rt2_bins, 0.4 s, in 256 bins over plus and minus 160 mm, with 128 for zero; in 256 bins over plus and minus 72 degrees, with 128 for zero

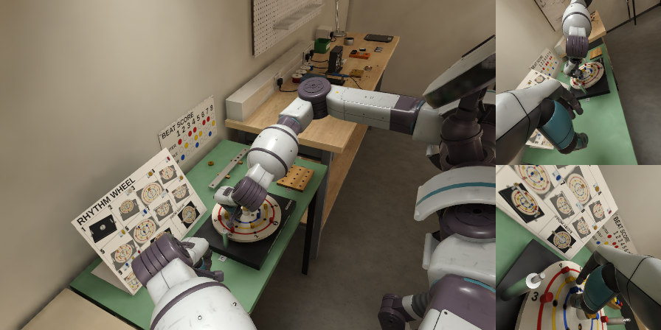R 714 31 84, 1 -36 -93, 96 -25 11, 12, tips 22 36 153, 23 81 155, 8 54 91. L 598 388 215, 1 0 -100, -42 91 0, 42, tips 22 -27 153, 34 -89 154, 9 -89 154. Base. Camera 246 748 923, 39 -70 -60, -89 -46 -4

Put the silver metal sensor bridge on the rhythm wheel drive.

0 128 128 150 128 128 128 230 128 128 128 128 128 128 128 128 129 128 128 128 128 128 128 164 128 128 128 128 128 128 128 128 128 128 128 128
